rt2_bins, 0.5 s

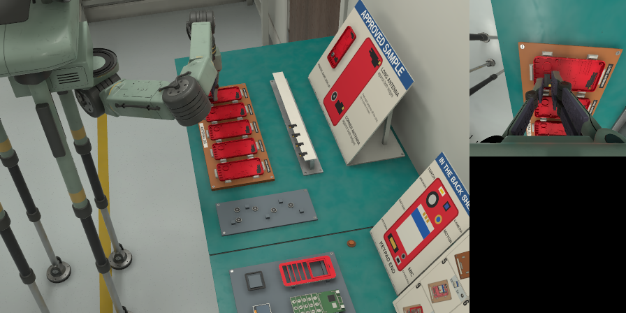R 541 87 39, 0 -6 -100, 100 6 0, 13. Base. Camera 423 -1399 1203, 9 71 -70, 98 -17 -5

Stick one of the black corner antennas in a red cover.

0 128 128 125 128 128 130 248 128 128 128
